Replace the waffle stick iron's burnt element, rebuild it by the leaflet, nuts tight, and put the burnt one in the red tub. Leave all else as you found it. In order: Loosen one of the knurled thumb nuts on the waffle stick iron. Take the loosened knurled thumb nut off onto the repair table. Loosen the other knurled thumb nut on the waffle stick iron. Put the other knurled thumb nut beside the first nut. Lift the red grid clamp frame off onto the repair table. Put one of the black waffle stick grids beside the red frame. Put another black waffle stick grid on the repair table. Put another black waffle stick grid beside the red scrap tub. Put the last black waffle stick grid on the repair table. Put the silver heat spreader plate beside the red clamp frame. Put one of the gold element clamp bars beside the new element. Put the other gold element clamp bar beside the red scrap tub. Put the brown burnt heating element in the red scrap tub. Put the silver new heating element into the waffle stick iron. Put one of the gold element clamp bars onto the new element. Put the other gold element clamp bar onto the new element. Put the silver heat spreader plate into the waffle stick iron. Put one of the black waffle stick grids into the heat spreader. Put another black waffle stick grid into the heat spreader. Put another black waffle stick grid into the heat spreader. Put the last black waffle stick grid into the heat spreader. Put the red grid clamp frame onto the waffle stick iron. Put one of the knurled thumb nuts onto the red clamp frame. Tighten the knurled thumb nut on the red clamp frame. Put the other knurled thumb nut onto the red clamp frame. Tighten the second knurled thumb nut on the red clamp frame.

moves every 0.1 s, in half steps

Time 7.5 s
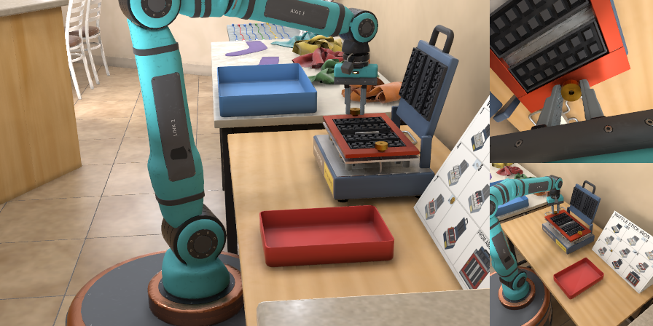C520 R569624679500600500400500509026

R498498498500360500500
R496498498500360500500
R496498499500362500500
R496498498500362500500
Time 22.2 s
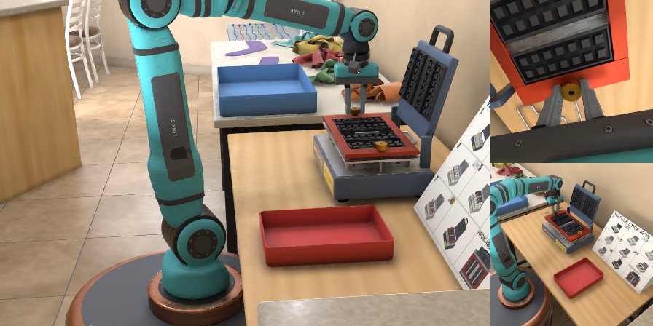C520 R569623679500600500401500489027

R498498498500360500500
R498498500500360500500
R498498499500360500500
R498498499500362500500
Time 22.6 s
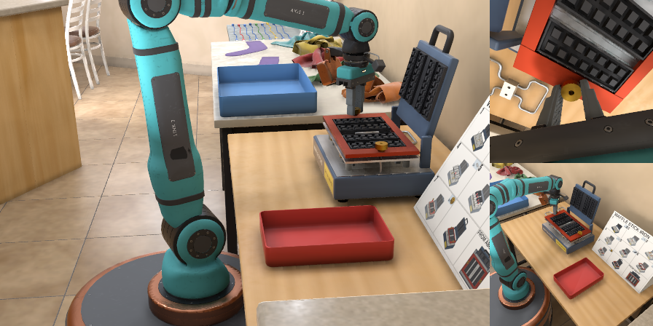C520 R569623679500600500439500421027

R499498499500370500500
R499498498500406500500
R497498499500448500500
hold
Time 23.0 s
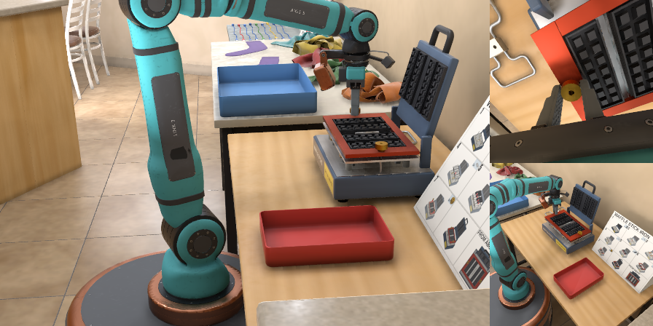C520 R569623679500600500485500401027

hold
hold
hold
R498498500500500500510
R498498500500500500507
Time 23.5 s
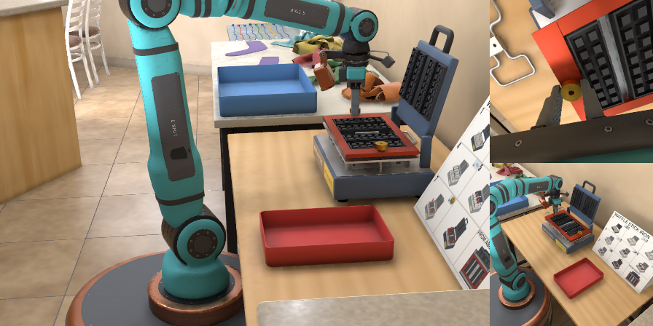C520 R569623679500600500485500401036

hold
hold
R498496498500524498500
R498496498500566498500
